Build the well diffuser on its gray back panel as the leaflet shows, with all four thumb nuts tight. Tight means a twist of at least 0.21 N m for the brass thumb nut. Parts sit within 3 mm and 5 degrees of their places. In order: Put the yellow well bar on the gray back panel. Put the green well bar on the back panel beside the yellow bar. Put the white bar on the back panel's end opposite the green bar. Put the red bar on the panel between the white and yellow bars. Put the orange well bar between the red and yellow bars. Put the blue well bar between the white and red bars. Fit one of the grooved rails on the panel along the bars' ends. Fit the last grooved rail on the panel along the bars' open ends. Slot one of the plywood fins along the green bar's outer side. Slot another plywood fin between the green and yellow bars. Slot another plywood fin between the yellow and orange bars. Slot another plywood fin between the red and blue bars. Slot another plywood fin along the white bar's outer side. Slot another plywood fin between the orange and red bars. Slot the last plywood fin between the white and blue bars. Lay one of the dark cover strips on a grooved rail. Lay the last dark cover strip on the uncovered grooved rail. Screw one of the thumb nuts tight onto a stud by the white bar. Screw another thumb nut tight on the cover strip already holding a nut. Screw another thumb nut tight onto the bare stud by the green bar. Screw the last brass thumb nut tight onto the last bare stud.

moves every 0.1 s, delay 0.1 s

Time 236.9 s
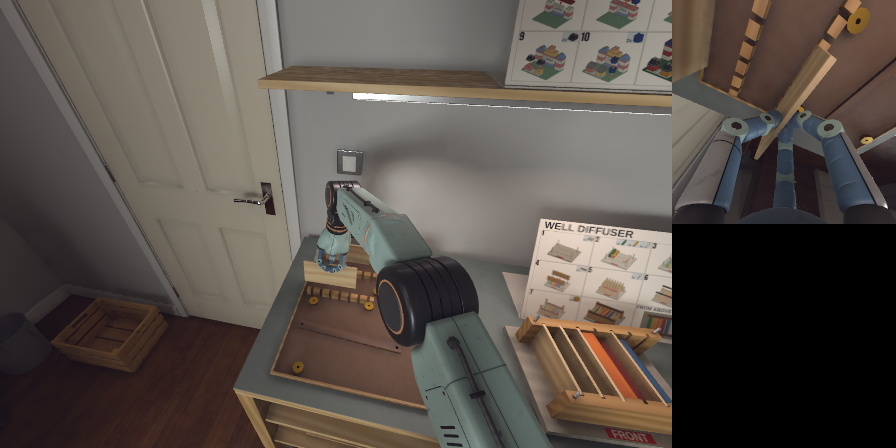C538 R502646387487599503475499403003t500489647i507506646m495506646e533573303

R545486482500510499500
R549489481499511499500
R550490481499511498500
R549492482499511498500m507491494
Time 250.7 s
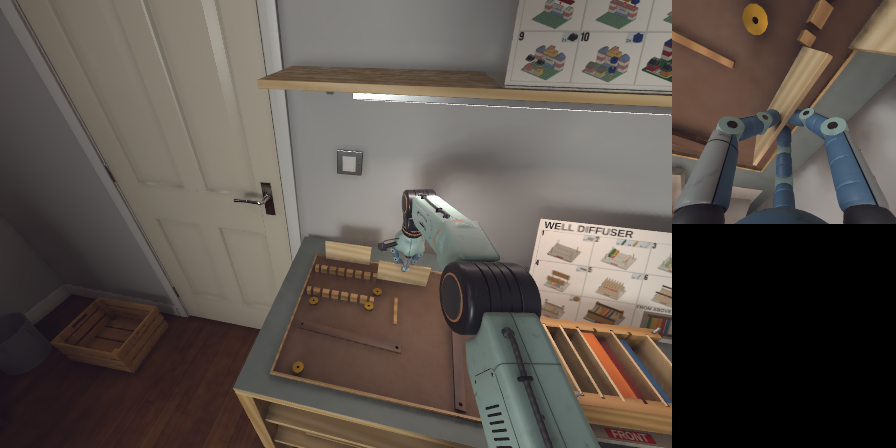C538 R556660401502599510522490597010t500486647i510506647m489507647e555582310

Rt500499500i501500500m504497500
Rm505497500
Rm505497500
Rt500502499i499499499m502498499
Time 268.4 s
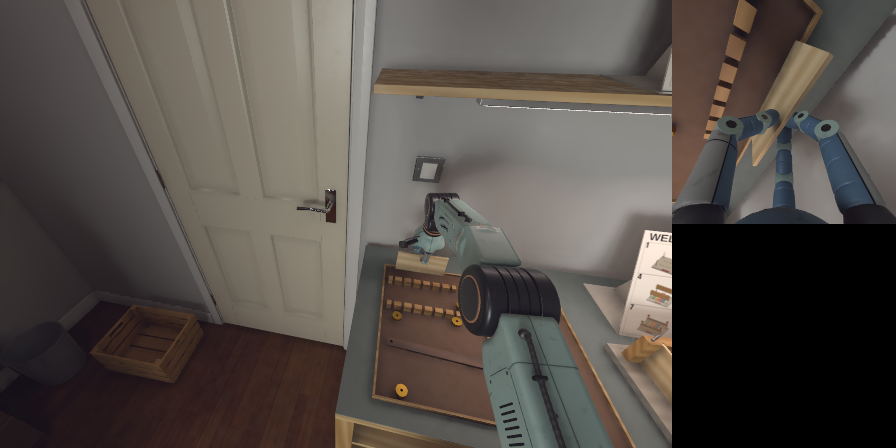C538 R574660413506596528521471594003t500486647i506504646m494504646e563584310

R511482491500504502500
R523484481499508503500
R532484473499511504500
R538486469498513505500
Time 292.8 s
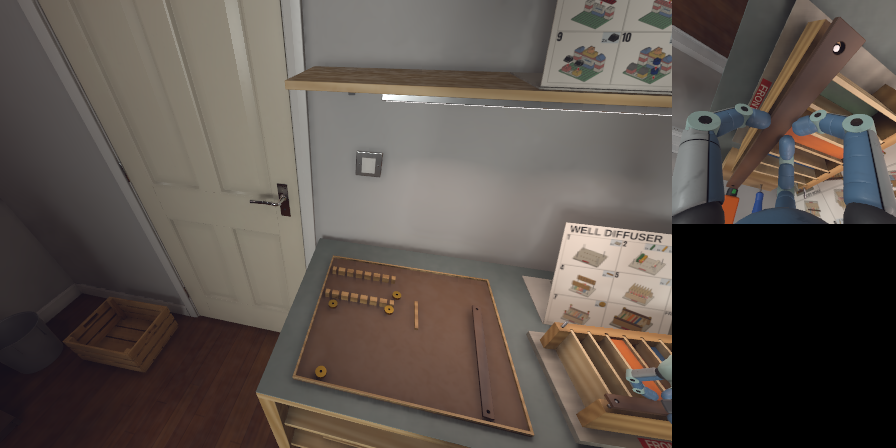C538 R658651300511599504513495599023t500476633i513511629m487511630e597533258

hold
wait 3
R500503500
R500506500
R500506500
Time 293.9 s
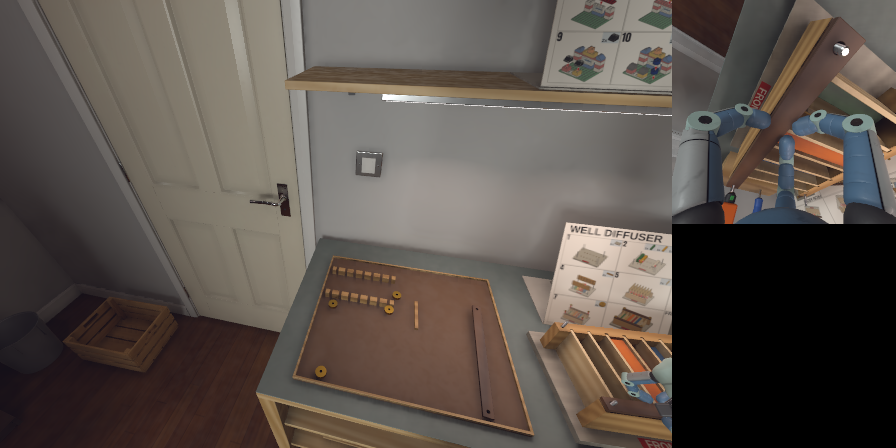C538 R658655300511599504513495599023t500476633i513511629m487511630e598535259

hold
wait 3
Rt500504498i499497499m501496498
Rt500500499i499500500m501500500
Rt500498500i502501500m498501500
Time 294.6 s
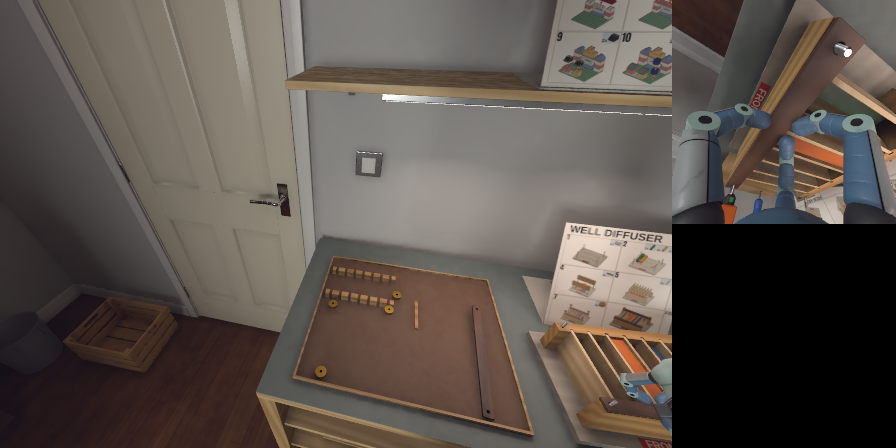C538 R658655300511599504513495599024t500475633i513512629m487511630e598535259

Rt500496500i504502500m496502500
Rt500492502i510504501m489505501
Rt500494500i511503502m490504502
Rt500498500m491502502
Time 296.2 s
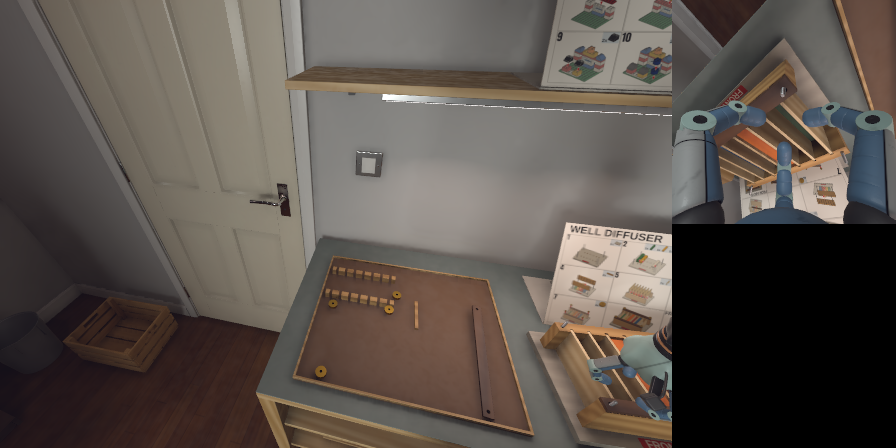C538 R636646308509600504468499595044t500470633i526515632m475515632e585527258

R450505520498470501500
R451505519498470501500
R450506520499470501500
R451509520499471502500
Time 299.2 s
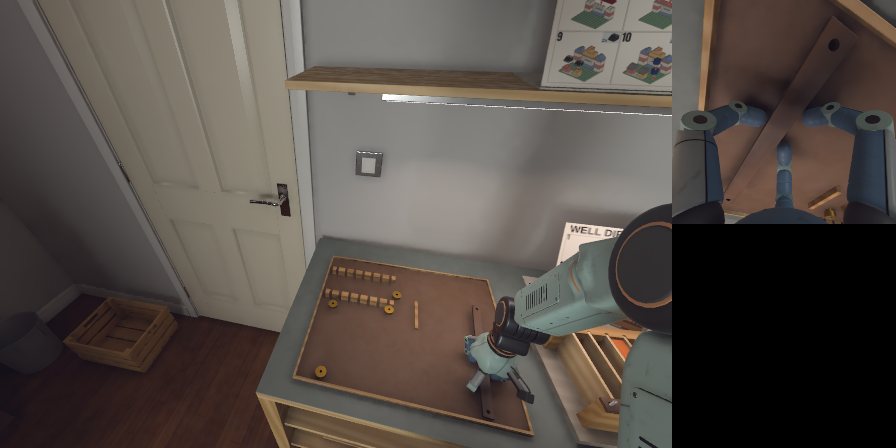C538 R591680326502600505404500529044t500470633i526516632m475515632e576541282

R500490500
R500487500
R500486500
R500483500
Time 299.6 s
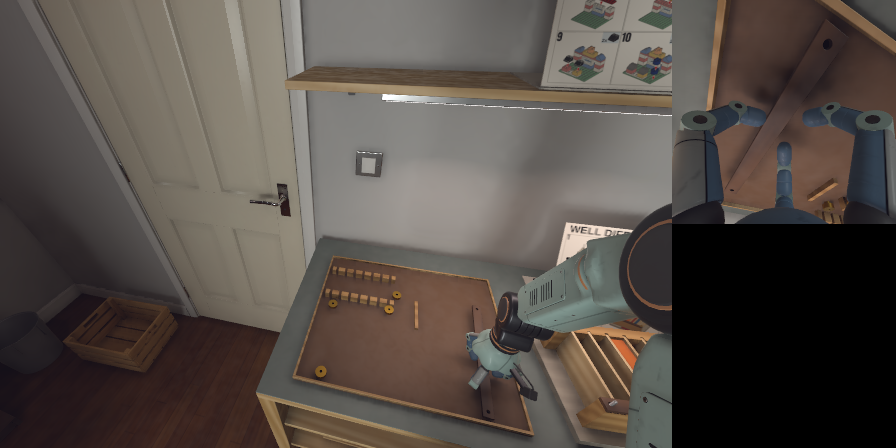C538 R591673326502600505404500529044t500470633i526516632m475515632e575538279

R500482499
R500485500
R500491500
R500496500
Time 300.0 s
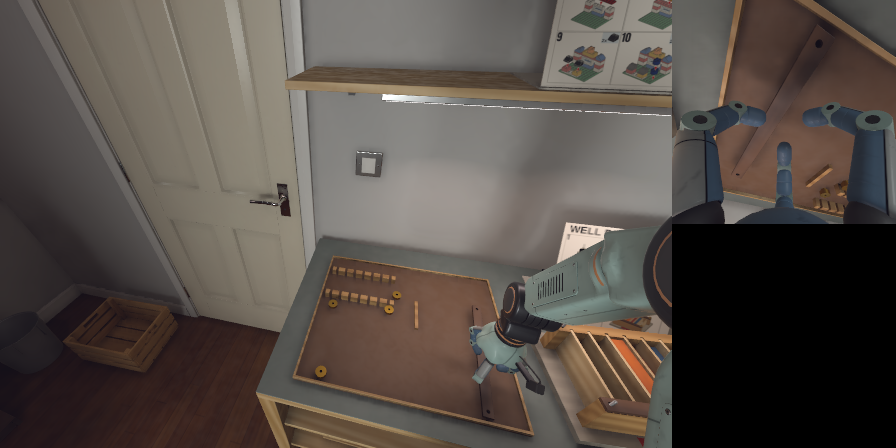C538 R591668326502600505404500529044t500470633i526516632m475515632e573535275

hold
R500500500
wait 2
R500508500
R500516500
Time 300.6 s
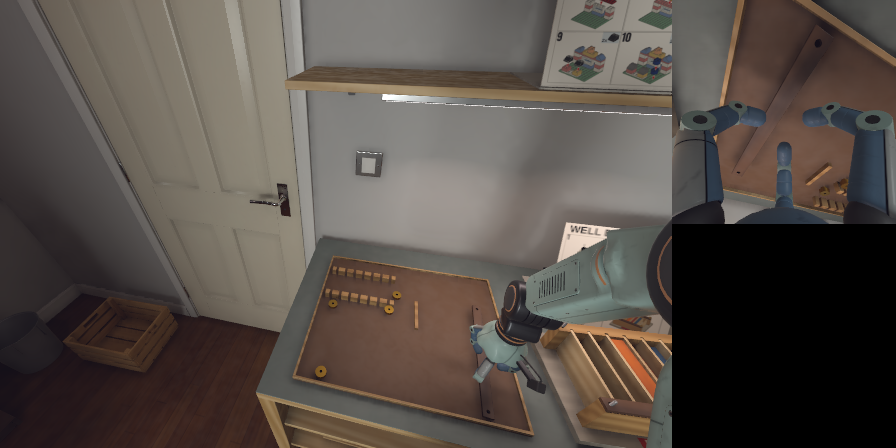C538 R591669326502600505404500529044t500470633i526516632m475515632e573535276

R500520500500501501500
R500519500
R500515500500500500500
R500511500
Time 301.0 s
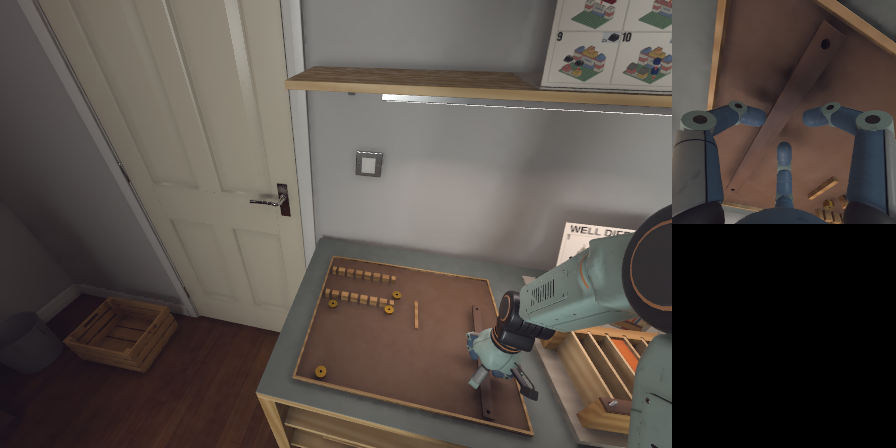C538 R591677326501600504405499530044t500470633i526516632m475515632e575540281

R500507500
R500506500
R500504500
hold
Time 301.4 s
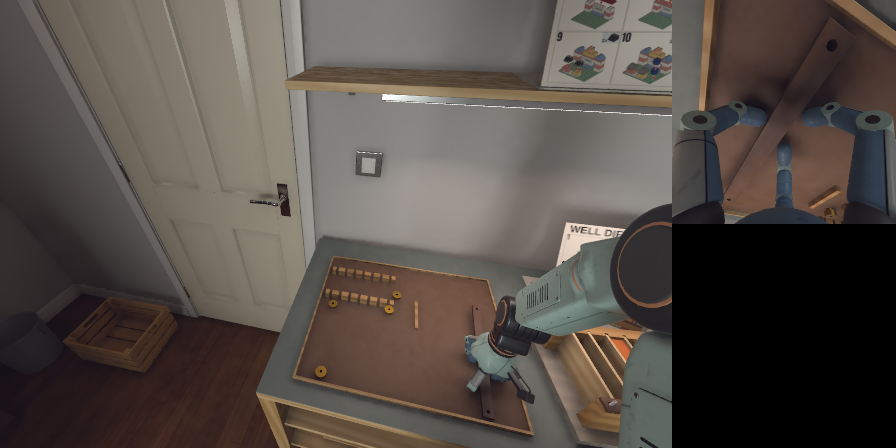C538 R591680326501600505404500530044t500470633i526516632m475515632e576542282

hold
R500495500
R500490500
R500487500
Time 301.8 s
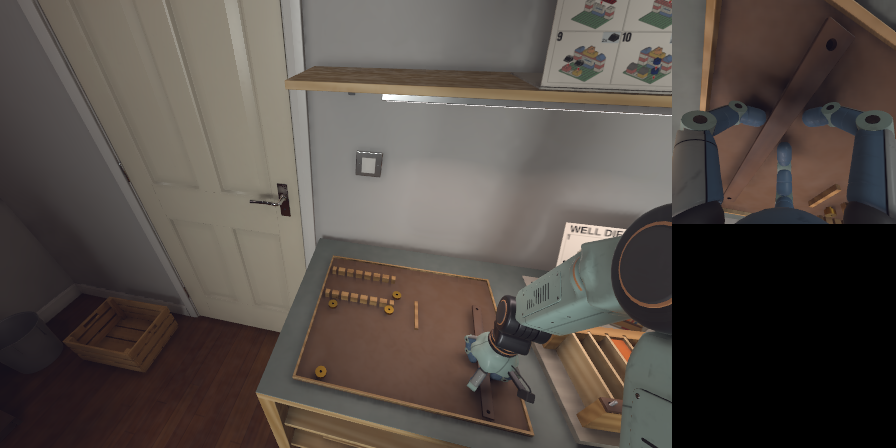C538 R591677326501600505404500530044t500470633i526516632m475515632e575540281

R500486500
R500483500
R500482499
R500485500
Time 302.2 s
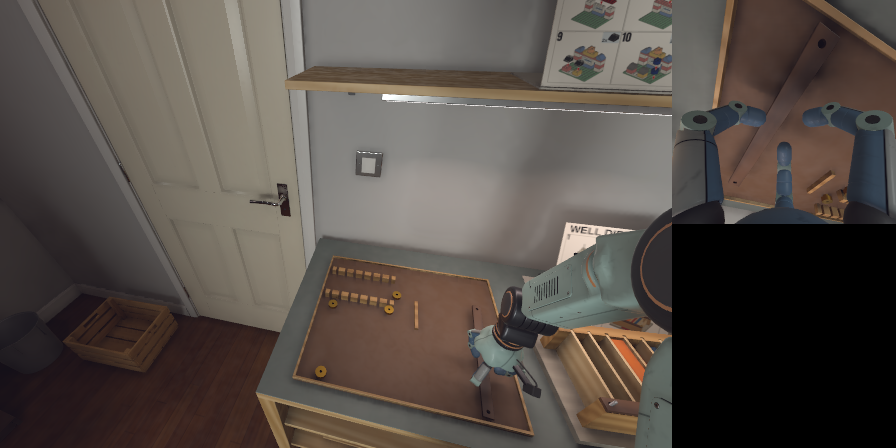C538 R591670326501600505404500530044t500470633i526516632m475515632e574536277

R500490500
hold
hold
R500500500
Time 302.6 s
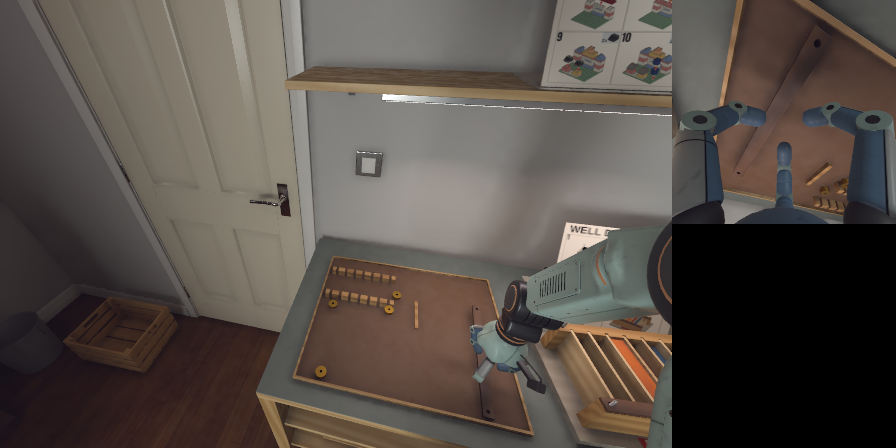C538 R591668326501600505404500530044t500470633i526516632m475515632e573535275

hold
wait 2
R500508500
R500516500
R500520500
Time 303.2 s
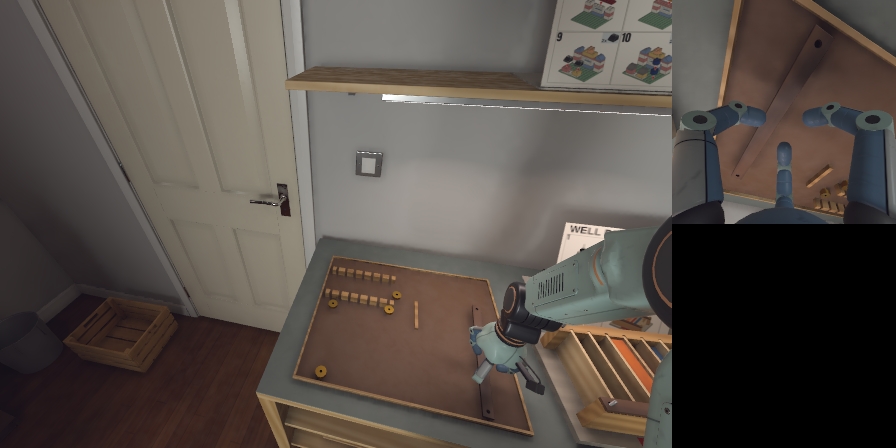C538 R591672326501600505404499530044t500470633i526516632m475515632e574536277

R500519501501500499500
R500515500
R500511499500500500500
R500508500
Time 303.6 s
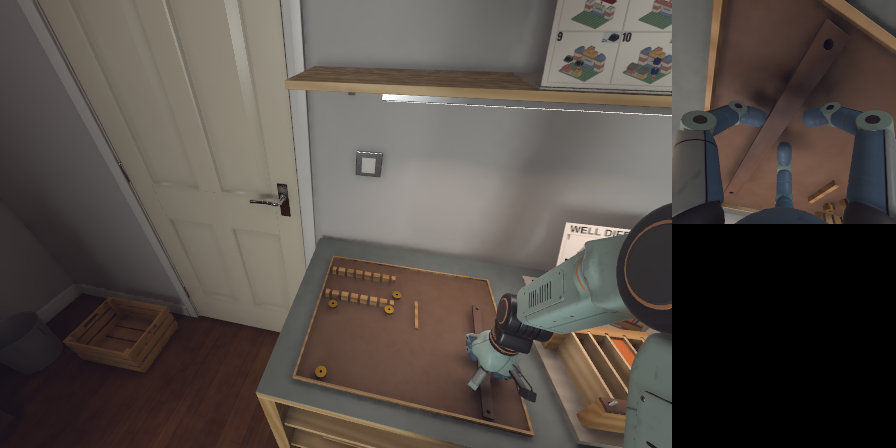C538 R591678326502600505404500530044t500470633i526516632m475515632e575540281

R500506500
R500503500
hold
hold
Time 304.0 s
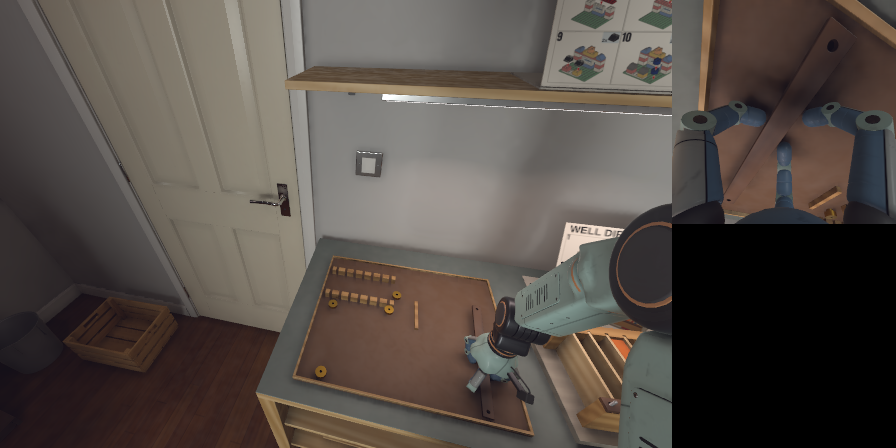C538 R591680326501600505404500530044t500470633i526516632m475515632e576541282

R500495500
R500491500
R500488500
R500485500
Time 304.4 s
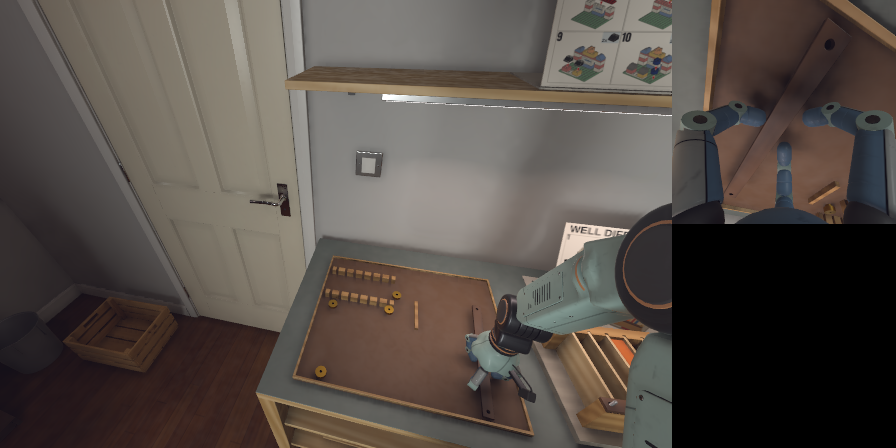C538 R591676326501600505404500530044t500470633i526516632m475515632e575539280

R500482500
R500483500
R500486500
R500490500
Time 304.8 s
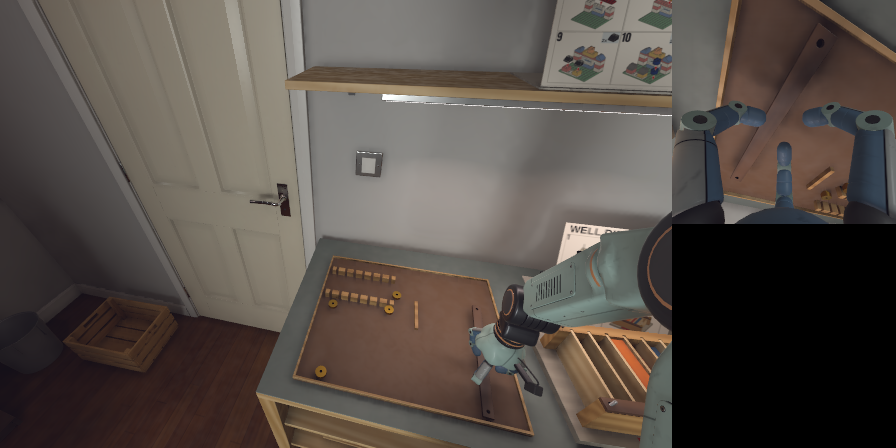C538 R591669326501600505404500530044t500470633i526516632m475515632e573535276

R500495500
hold
hold
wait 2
R500508500
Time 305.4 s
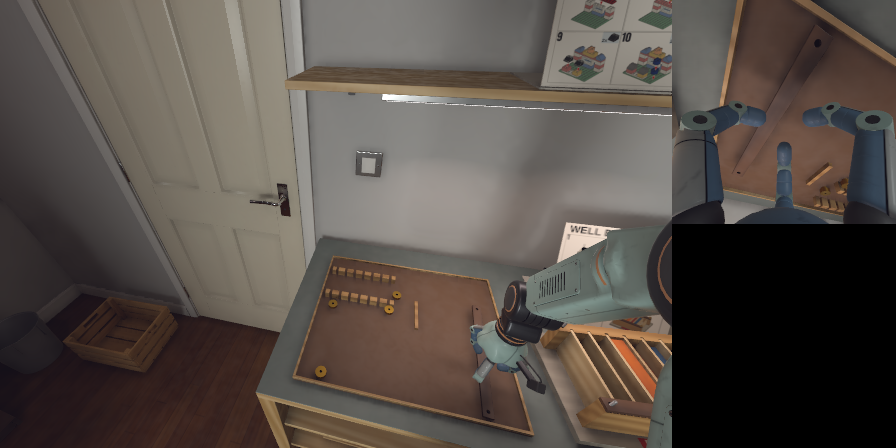C538 R591668326501600505404500530044t500470633i526516632m475515632e573534275

R500516500
R500520500
R500519500
R500515500
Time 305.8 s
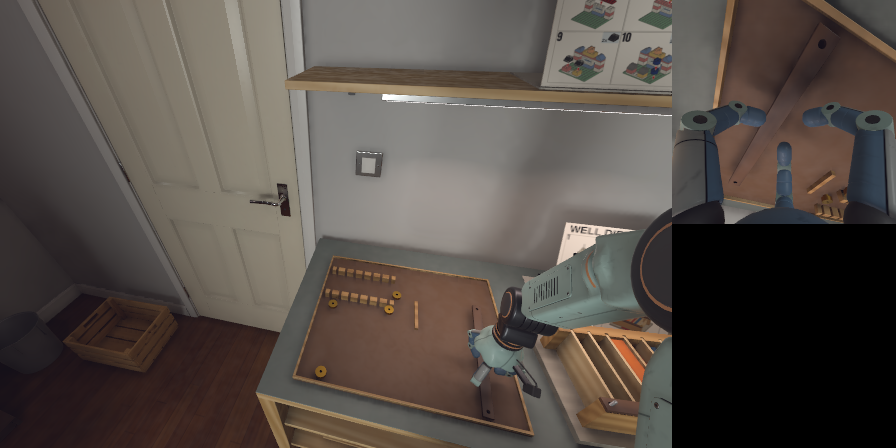C538 R591675326501600505404500530044t500470633i526516632m475515632e575539280

R500510500
R501507500
R500507500
hold
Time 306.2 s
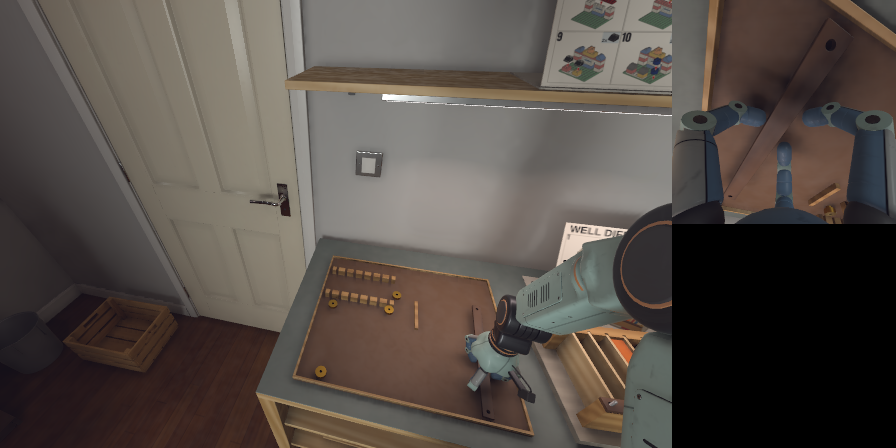C538 R591680326501600505404500530044t500470633i526516632m475515632e576541282

hold
hold
hold
R500495500
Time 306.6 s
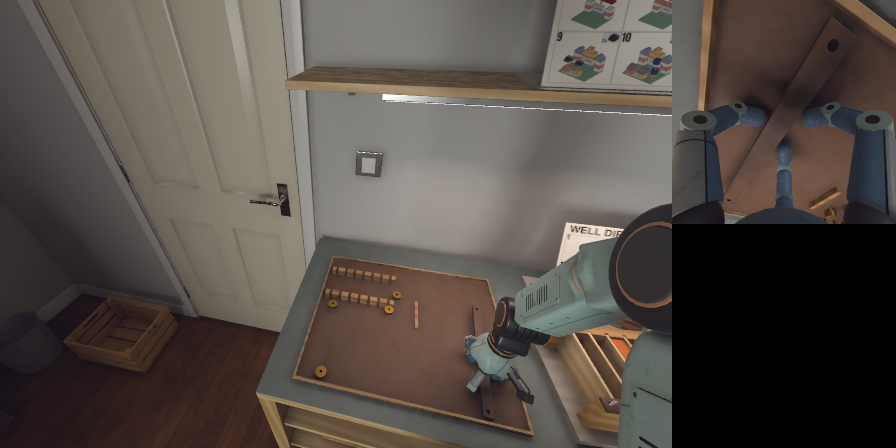C538 R591680326501600505404500530044t500470633i526516632m475515632e576541282

R500490500
R500488500
R500486500
R500483500
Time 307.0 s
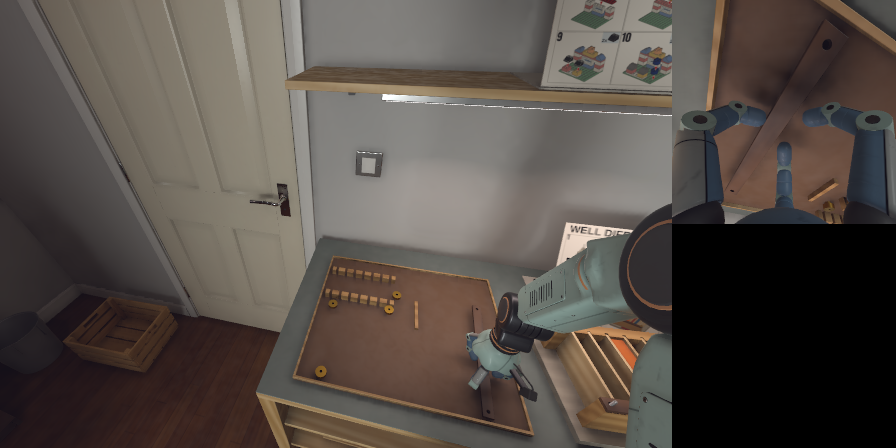C538 R591674326502600505404500530044t500470633i526516632m475515632e575538279

R500482499
R500485500
R500490500
hold
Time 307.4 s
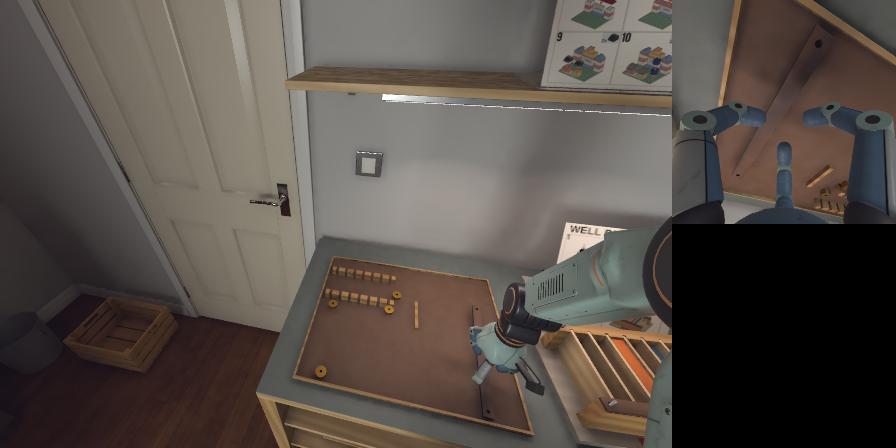C538 R591668326501600505404500530044t500470633i526516632m475515632e573535275

R500499500
hold
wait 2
R500508500
R500516500
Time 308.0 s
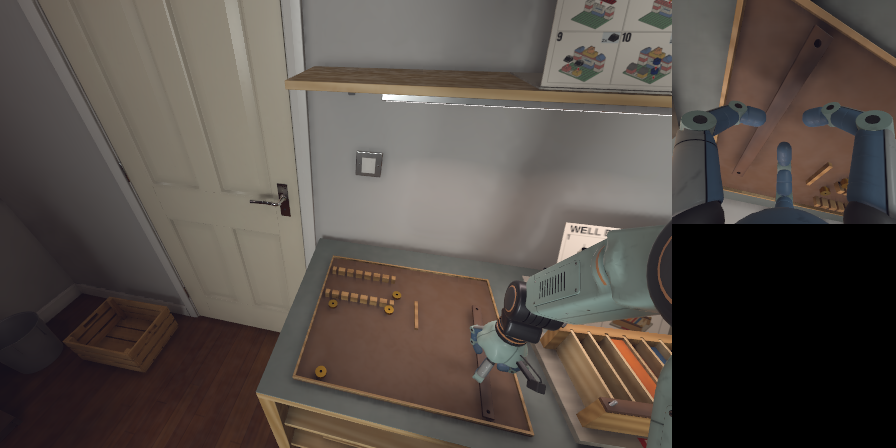C538 R591669326501600505404500530044t500470633i526516632m475515632e574535276

R501519501
R500519500
R500516500
R500511500
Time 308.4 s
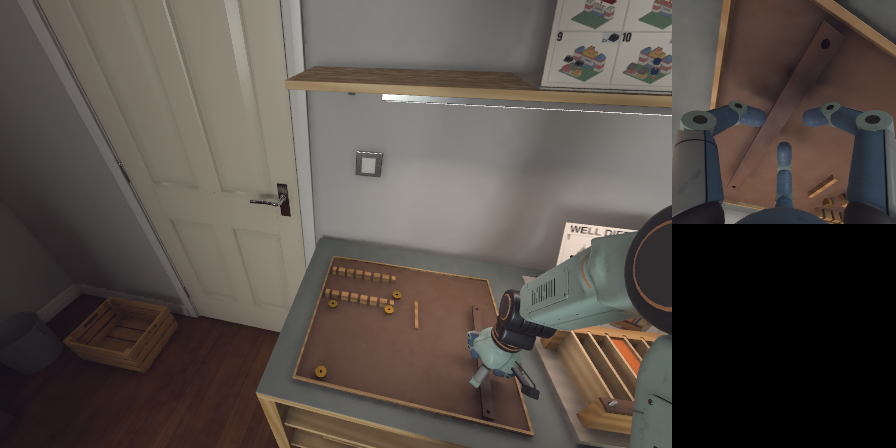C538 R591677326501600505404500530044t500470633i526516632m475515632e575540281

R500507500
R500506500
R500504500
hold
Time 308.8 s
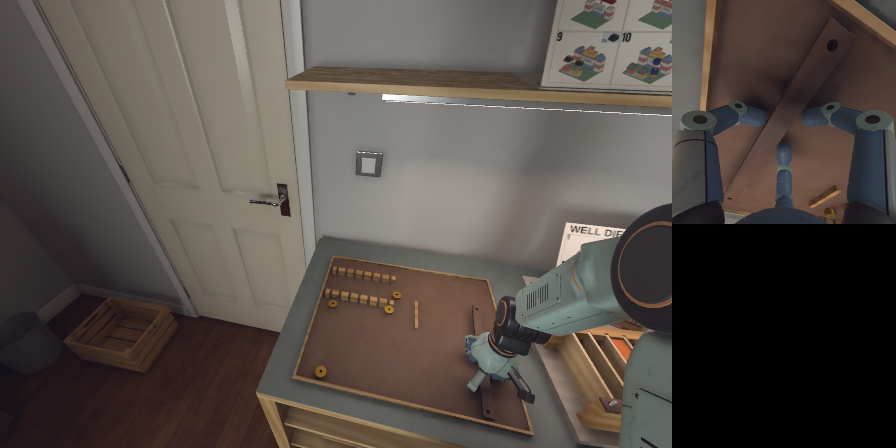C538 R591680326501600505404500530044t500470633i526516632m475515632e576542282

hold
Rt500507499i495497500m505497500
Rt500513499i490494500m510494500
Rt500512500i490494500m510494500
Rt500501500i495497500m504497500
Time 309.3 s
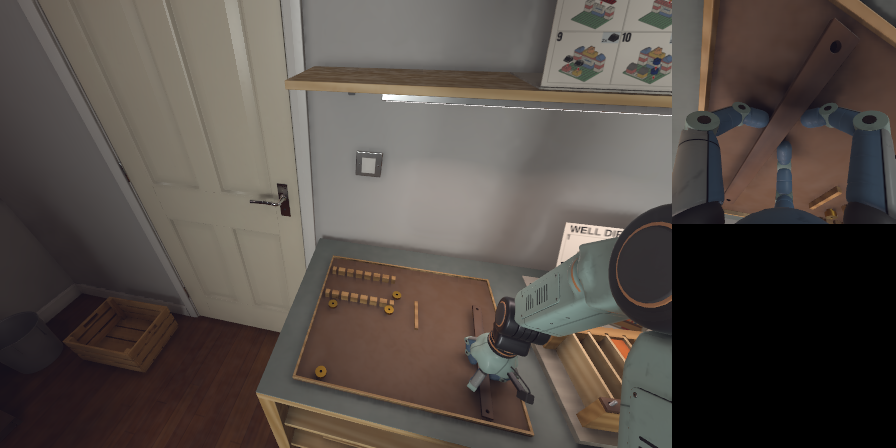C538 R591680326501600505404500530030t500477634i520513633m481513633e576541282

Rt500500497i499497497m501497497
Rt500503495i496494494m504495494
R500500500t500507495i494494494m506494494
R500496500i495495496
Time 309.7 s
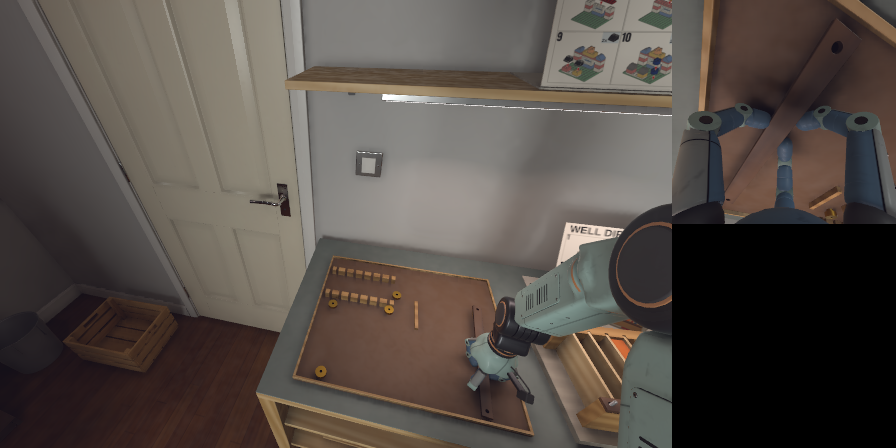C538 R591680326501600505404500530028t500475632i518511631m483511631e576541282

R500491500t500510496i495494497m506494497
R500489500i497494499m504494499
R500487499m503494499
R500480500m502493498
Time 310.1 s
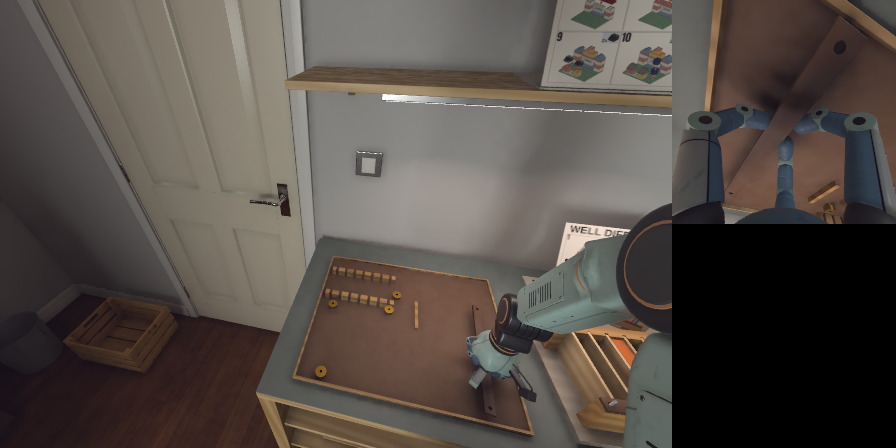C538 R591676326501600505404500530025t500476632i516511630m485511630e575539279

R500473500
R500464500
R503459500500501500500i498493497m502492497
R513459503500507500500
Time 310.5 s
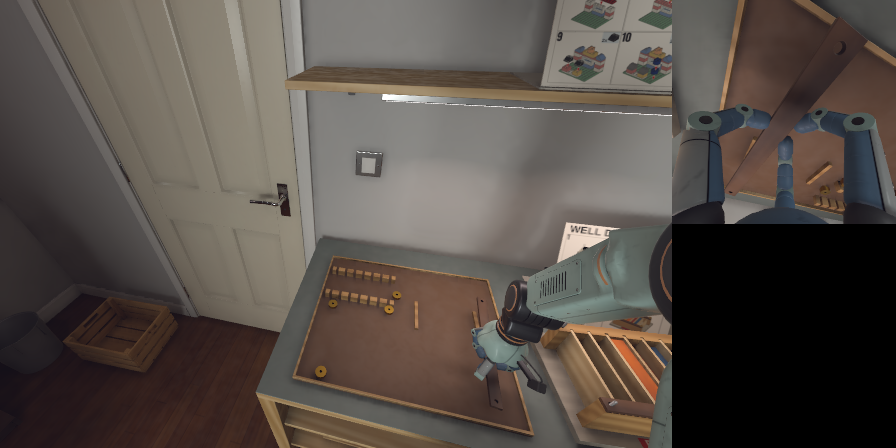C538 R591663326502600505405500530025t500476632i516511631m485511631e572531270

R523465506499513501500
R530475509499516501500
R532483509499517500500i499493498m502492497
R532488509499518500500
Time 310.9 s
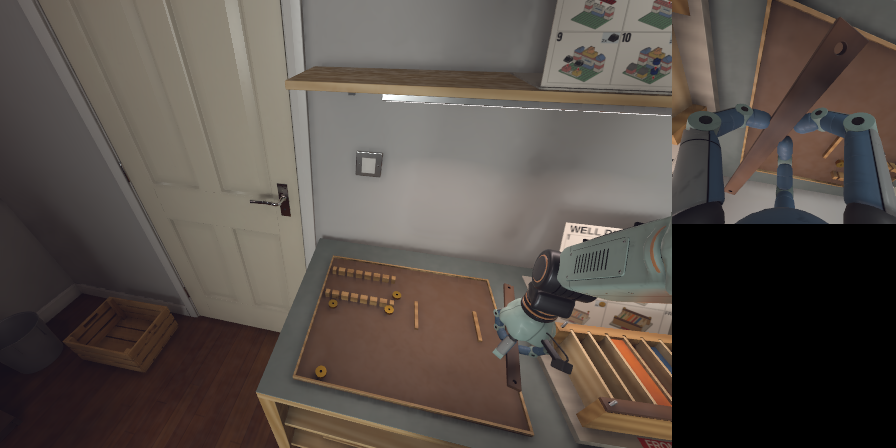C538 R602649329502600504412499548025t500476633i516511630m485510631e574529267

R531491509500518500500
R532494508500517500500
R532495508499517500500t500510494i500493499m501492498
R532496509499518500500
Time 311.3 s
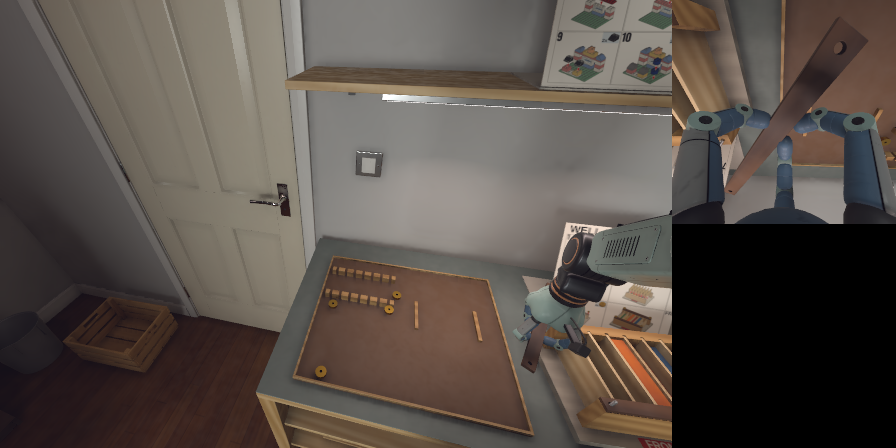C538 R616645333502600503428499570025t500476633i516510630m485510631e581533270

R531496509500518500500
R531496508500517500500
R532497508500517499500
R532498509500517499500
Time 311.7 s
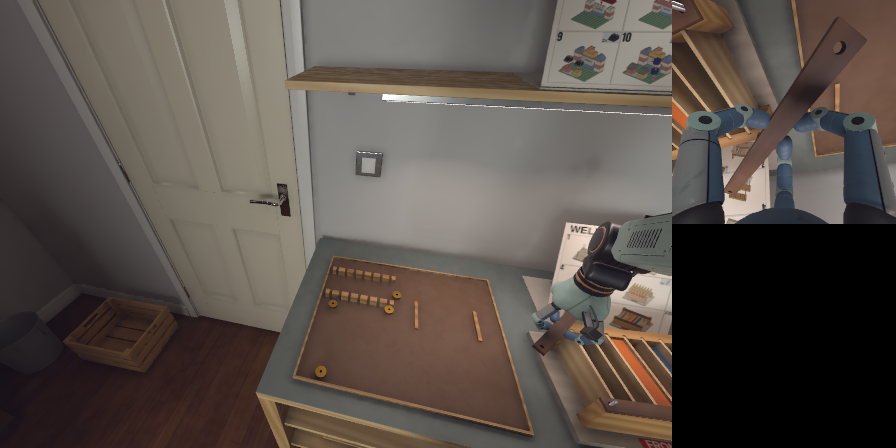C538 R630643337502600501450500587025t500475633i516510631m485510631e588538273

R531497509500517500500
R531497508500518500500
R532497508500518499500
R532498508500517499500
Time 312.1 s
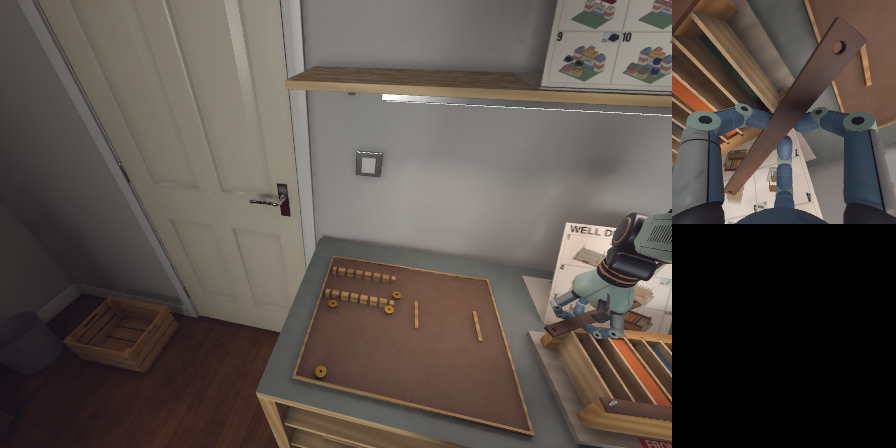C538 R644642340502600500475501597025t500475633i516510631m485510631e595546277

R531499508500517499500
R530500508500517499500
R527501508500515499500
R523502506500512499500
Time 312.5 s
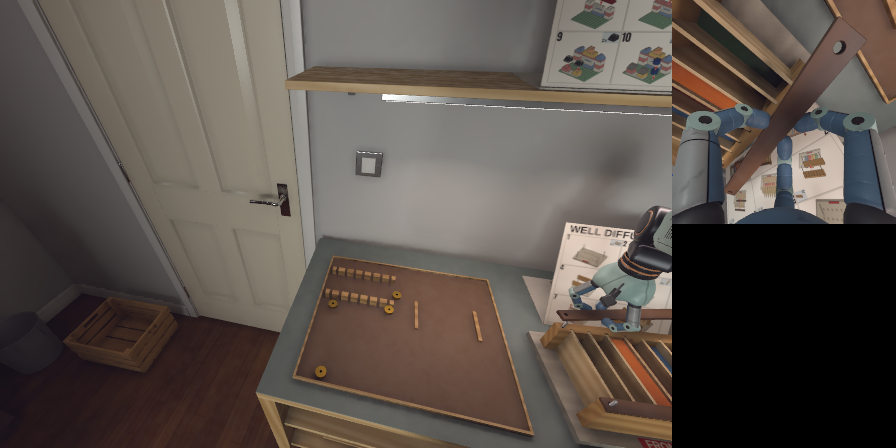C538 R657642344503600499501501600025t500475633i516510631m485510631e603556281

R518504505500509500500
R511506503500506500500t500511493m500492497
R506506502500504499500
R503503501
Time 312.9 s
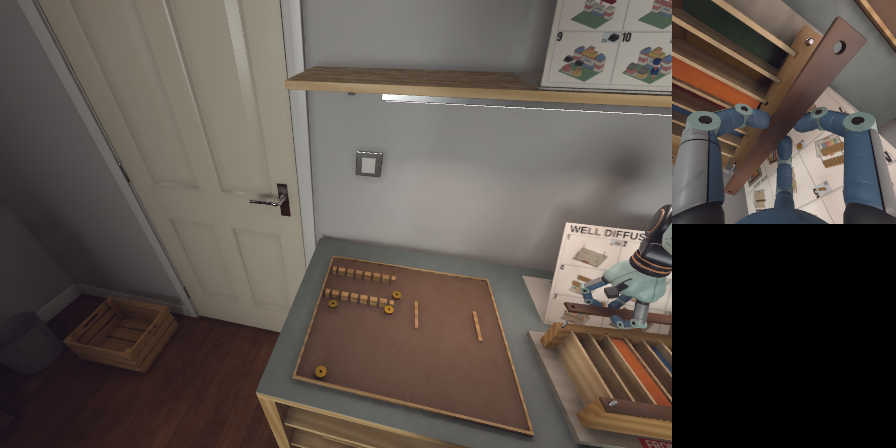C538 R664644346503600498514502599025t500476632i516510631m485510631e607563283

hold
hold
hold
hold
R498505496501499499500
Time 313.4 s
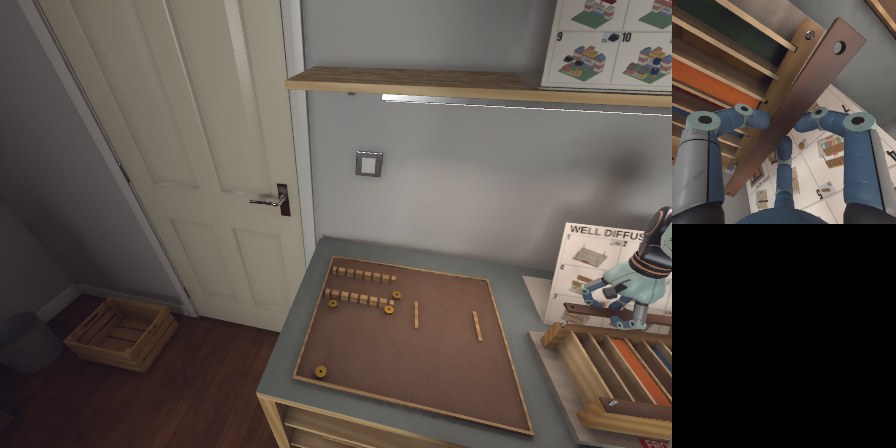C538 R665645346503600498514501599025t500476632i516510631m484510631e607563283

R498511493
R498512492501499498500
R498512493501499498500
R498509496501499499500
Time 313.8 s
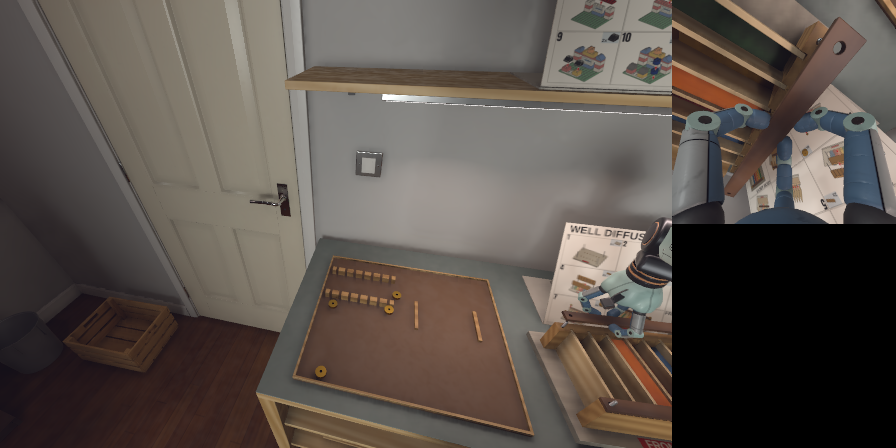C538 R664650343506600500512499599025t500476632i516510631m484510631e606559281

R500507499
R500506500
R500505500
R500505500
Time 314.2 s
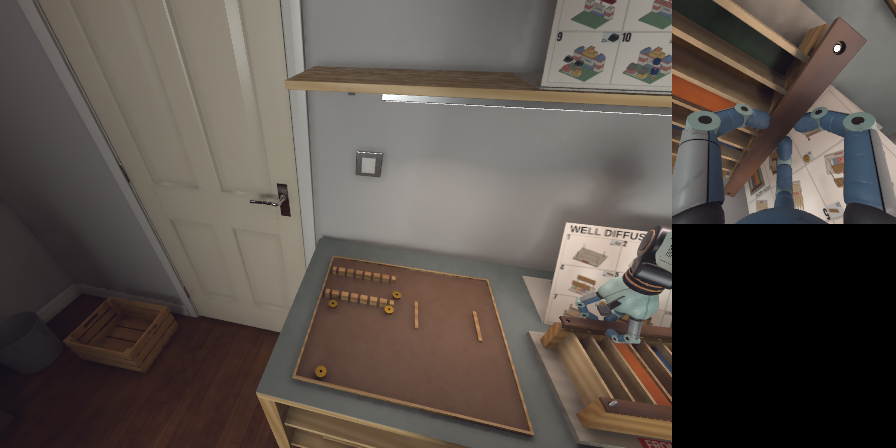C538 R664653343506600500512499599025t500476632i516510631m484510631e606559281

R500505500
hold
hold
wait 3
R500503500
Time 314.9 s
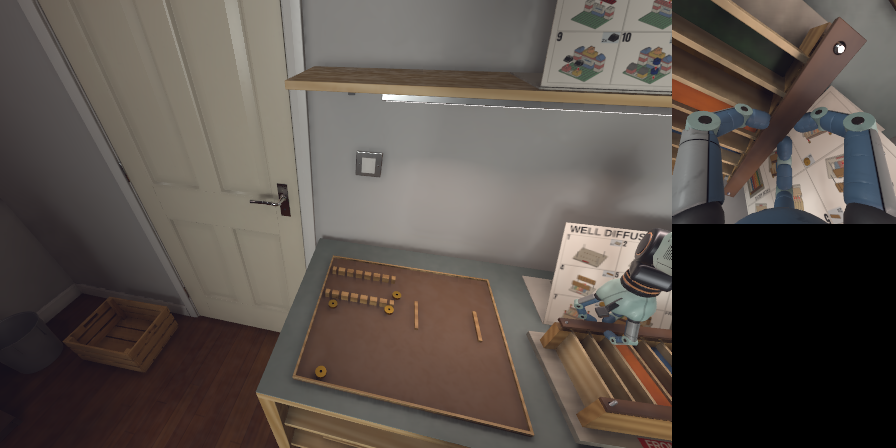C538 R664654343506600500512499599025t500476632i516510631m484510631e606560282

R500507500
R500508500
R500506500
hold
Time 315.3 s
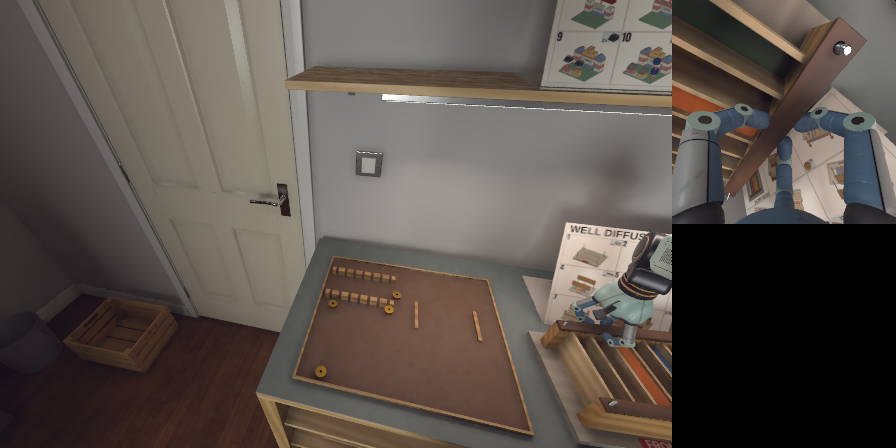C538 R664656343506600500512499599025t500476632i516510631m484510631e606561282

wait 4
Rt500506497i500497500m500497500
Rt500499500i499500500m501500500
Rt500498500i502501500m498501500
Rt500496500i504502500m496502500
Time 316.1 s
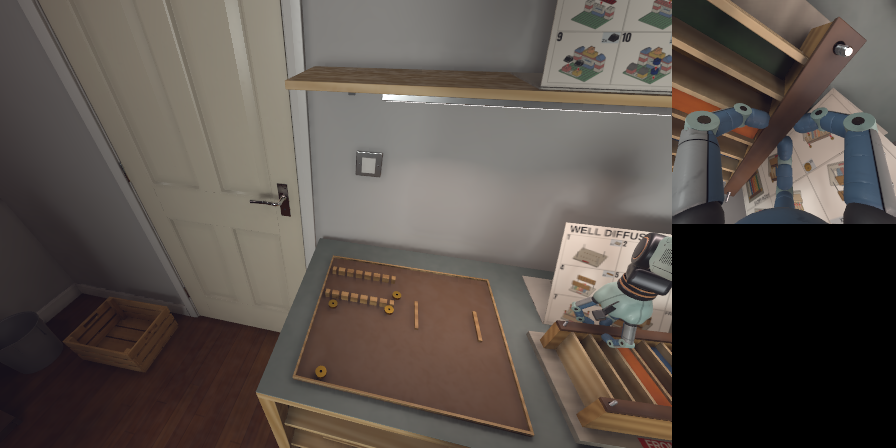C538 R664656343506600500512499599027t500474633i516511630m484511631e607561282

Rt500493501i509504501m490504500
R500501500i511505502m489505501
Rt500498500i512505503m493503501
Rt500501499i506502502
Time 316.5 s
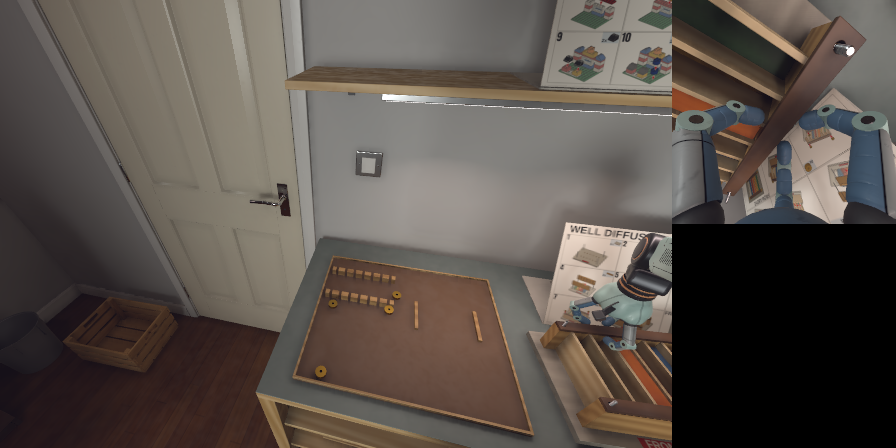C538 R664657343506600500512499599046t500468633i527516632m474515632e606561282

R500497500t500502499i501500501
R500492500m500500501
R500487500t500501500
R500485500
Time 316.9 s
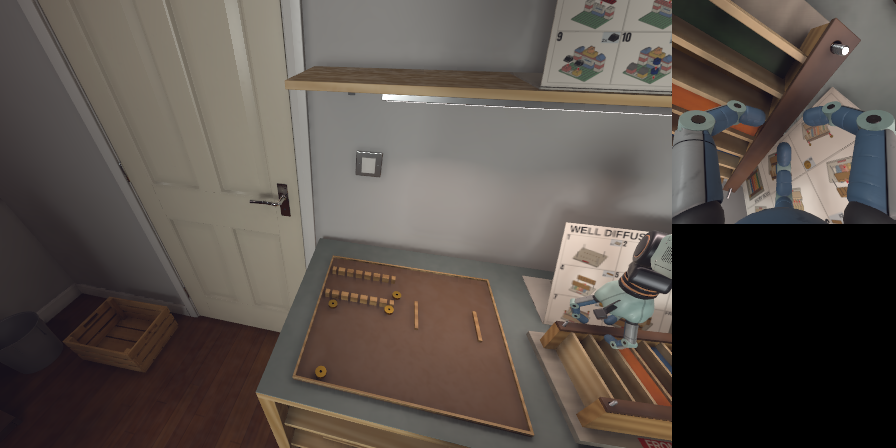C538 R664654343506600500512499599045t500469632i527515632m474515633e606560282

R500482500
R500480500
R500485500
R500493500
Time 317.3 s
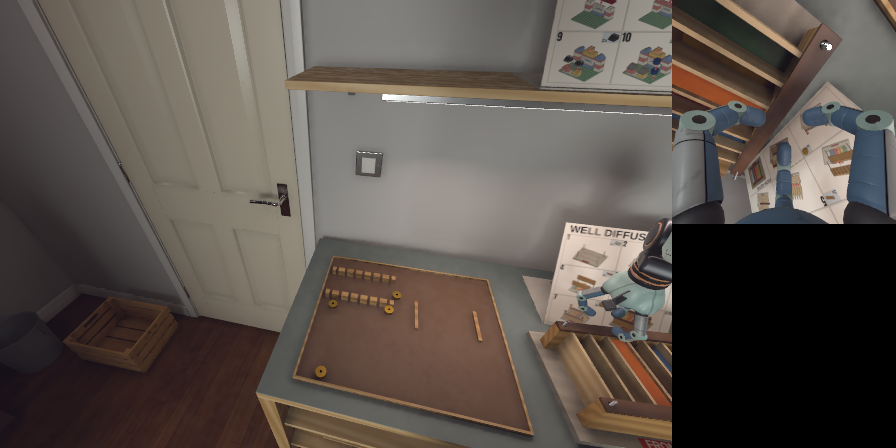C538 R664646343506600500512499599045t500470632i527515632m474515633e605557280

hold
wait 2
Rt500494506i505503506m494503506
Rt500478514i519511514m481511514
Rt500466515i530517515m470517515
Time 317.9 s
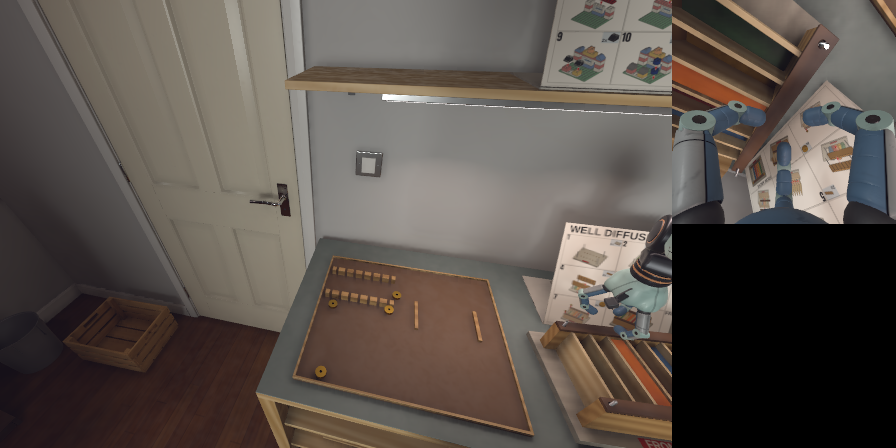C538 R664646343506600500512499599059t500463639i533519639m468519639e605557280

Rt500458508i534520508m465520508
Rt500469501i524514502
Rt500481498i517510498m483510498
hold
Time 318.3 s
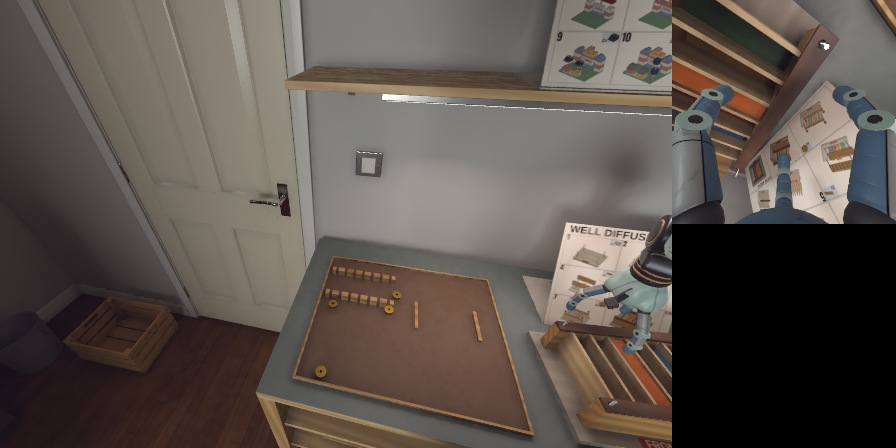C538 R664646343506600500512499599136t500422648i565537648m435537648e605557280

hold
hold
R498493501t500506500i495497500m505497500
R494486502500499500500t500514500i489494500m510494500
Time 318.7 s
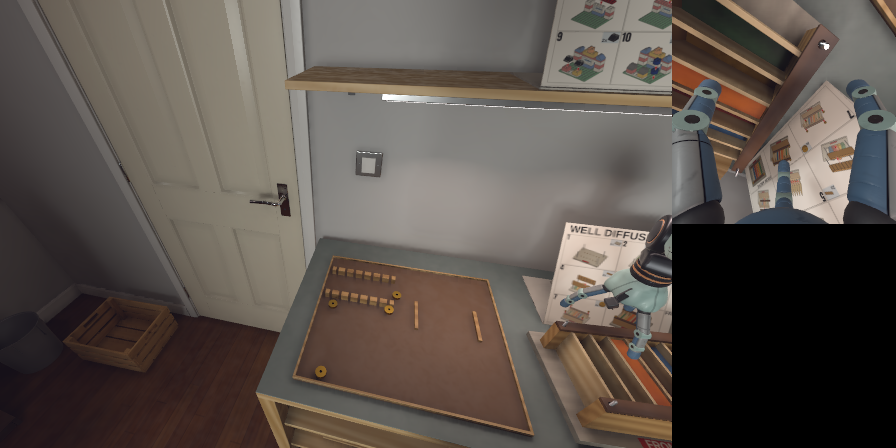C538 R663645343506600500512499599142t500419647i570540647m430540647e604557280

R484486506500497500500t500512500m510494500
R473491510499495500500t500510500i490495500m509495500
R464496514499493501500t500506500i490494500m509495500
R458501516500492501500t500505500i490494500m510495500
